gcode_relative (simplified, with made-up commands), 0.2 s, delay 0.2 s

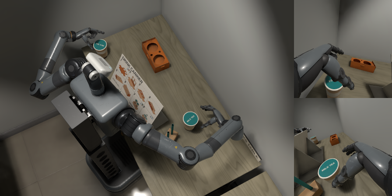R 459 -344 149, -54 59 -60, 73 69 2, 96, tips 17 -13 122, 29 106 123, 6 106 125, -18 107 121. L 292 440 223, 41 -65 -64, -91 -30 -28, 70, tips 17 13 122, 29 -105 124, 6 -44 75, -13 -40 67. Base. Camera -148 -685 1792, 24 35 -90, 77 -64 -4

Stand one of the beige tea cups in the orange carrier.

T2 G91 G1 X-15.0 Y21.4 Z-6.3 A-2.5 B2.8 C6.8 S70.4
